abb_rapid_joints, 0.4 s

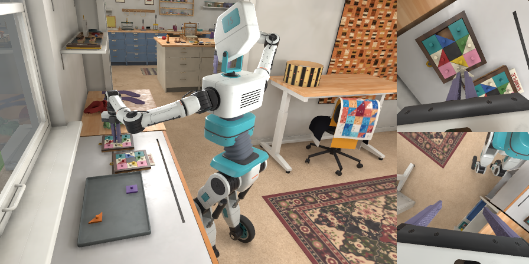R joints -14 135 34 96 -45 96 -152, 390 -326 381, 0 0 -100, 0 100 0, 128. L joints 58 61 -52 83 -106 97 -33, 486 443 68, -1 0 -100, -75 -67 1, 11. Torso joints 330. Base. Camera -742 1094 786, 61 -66 -44, -71 -70 5
T_ROB_R: MoveAbsJ [-13.8,135.5,33.6,95.5,-44.8,96.3,-152.4], vmax, fine, tool0;
T_ROB_R: g_MoveTo 128.0;
T_ROB_L: MoveAbsJ [57.6,61.0,-51.8,82.6,-106.0,97.3,-32.7], vmax, fine, tool0;
T_ROB_L: g_MoveTo 10.6;
Set_torso [329.5];
Set_base [0.0,0.0,0.0];

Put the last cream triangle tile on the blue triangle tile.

T_ROB_L: MoveAbsJ [67.6,43.3,-56.7,63.1,-112.2,97.6,-50.9], vmax, fine, tool0;
T_ROB_L: g_MoveTo 0.0;
Set_base [-0.1,-0.1,0.0];
